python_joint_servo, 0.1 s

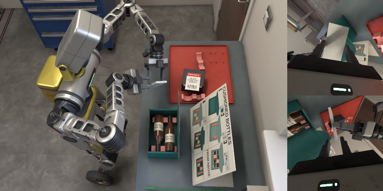R joints 114 19 -96 131 -119 62 -64, 346 81 285, 52 52 -68, -32 85 41, 32. L joints 79 74 -81 124 -64 52 172, 373 143 211, 10 -73 -68, 76 50 -41, 61. Torso joints 445. Base. Camera 587 -654 1438, -18 49 -85, 97 23 -7
right.servo_j([1.995, 0.328, -1.667, 2.293, -2.073, 1.087, -1.124])
right.gripper.move(0.032)
left.servo_j([1.380, 1.285, -1.413, 2.165, -1.117, 0.906, 3.005])
left.gripper.move(0.061)
torso.move(0.445)
base.move(0.000, 0.000, 0.000)

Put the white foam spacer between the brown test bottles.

right.servo_j([1.980, 0.317, -1.679, 2.275, -2.092, 1.081, -1.124])
left.servo_j([1.379, 1.285, -1.413, 2.164, -1.117, 0.906, 3.005])
